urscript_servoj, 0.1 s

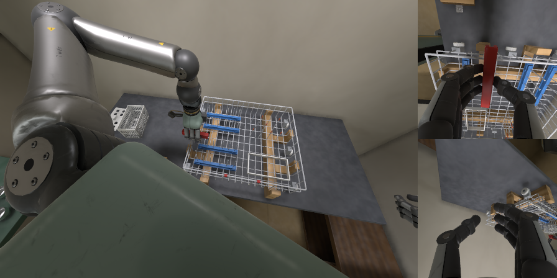R joints 110 97 -112 107 -54 19 -44, 494 -451 266, 46 45 -77, -81 57 -16, 25, tips 0 -22 145, 23 20 147, 0 21 146, -23 20 147. L joints 111 61 -118 134 -76 1 2, 378 277 214, -1 -1 -100, 93 37 -1, 13, tips 0 17 144, 23 -14 147, 0 -14 146, -23 -14 146. Torso joints 851. Base. Camera 112 36 733, 45 29 -85, 54 -84 0
servoj([1.9119, 1.6998, -1.9531, 1.8665, -0.9422, 0.3240, -0.7599]) # right
rq_move(205) # right
set_thumb([0.000, -0.022, 0.145]) # right
set_index([0.023, 0.020, 0.147]) # right
set_middle([0.000, 0.021, 0.146]) # right
set_ring([-0.023, 0.020, 0.147]) # right
servoj([1.9340, 1.0688, -2.0565, 2.3370, -1.3242, 0.0215, 0.0373]) # left
rq_move(228) # left
set_thumb([0.000, 0.017, 0.144]) # left
set_index([0.023, -0.014, 0.147]) # left
set_middle([0.000, -0.014, 0.146]) # left
set_ring([-0.023, -0.014, 0.146]) # left
set_torso([0.851])
set_base([0.000, 0.000, 0.0000])

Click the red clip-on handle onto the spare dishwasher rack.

servoj([1.9118, 1.6979, -1.9536, 1.8667, -0.9415, 0.3231, -0.7582]) # right
set_index([0.023, 0.021, 0.146]) # right
set_middle([0.000, 0.020, 0.146]) # right
set_ring([-0.023, 0.021, 0.147]) # right
servoj([1.9336, 1.0697, -2.0569, 2.3347, -1.3239, 0.0218, 0.0340]) # left
rq_move(254) # left
set_thumb([0.000, 0.007, 0.140]) # left
set_index([0.023, -0.007, 0.144]) # left
set_middle([0.000, -0.009, 0.144]) # left
set_ring([-0.023, -0.009, 0.144]) # left
set_base([-0.009, -0.054, 0.0000])
